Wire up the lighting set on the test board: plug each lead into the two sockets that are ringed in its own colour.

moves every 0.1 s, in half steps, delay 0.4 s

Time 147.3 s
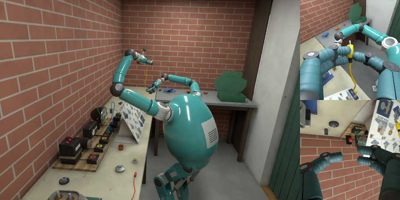C518 R499626700428560465541496409027t500478629i512521630m488521630e614607721 L503548641563533570567521429004t500513629i512494629m488490631e451582549

B467538509
B468537509
B469536509
B470535509
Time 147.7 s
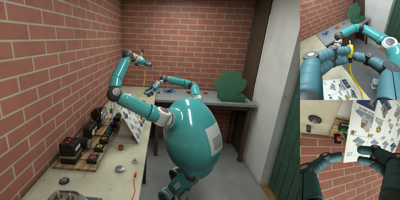C518 R495626675429560463544496410027t500478629i512521630m488521630e609607699 L500548617561533571569521431004t500513629i512494629m488490631e451582523

B471534508
B471533508
B472532508
B473531508
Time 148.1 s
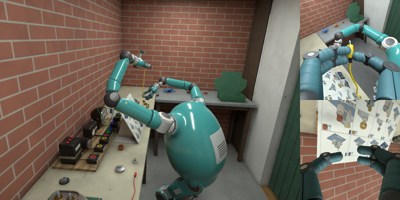C518 R492626652430560461546496411027t500478629i512521630m488521630e605607679 L499548594559533573571521433004t500513629i512494629m488490631e452582499

B475530507
B476528506
B477527506
B478525506
